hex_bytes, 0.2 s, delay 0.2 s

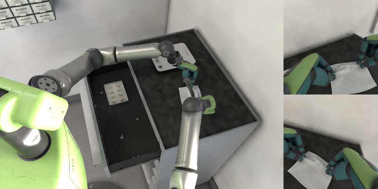R 265 854 565, -10 90 43, 97 -2 26, 0, tips 15 38 125, 18 52 126, 6 44 63, -10 41 57, -22 41 52. L 239 855 674, 13 90 -42, -96 1 -26, 0, tips 16 -38 125, 17 -51 126, 6 -45 63, -10 -43 56, -22 -42 51. Camera 1049, 0 81 58, 100 0 0

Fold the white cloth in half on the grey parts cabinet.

86982172E79880D7CDFFF7FC7ED80A7F981180E80080080080280D7F48008008008607E673D85480282BFFF80080D8077FE7EE80A800800800800800800800800800
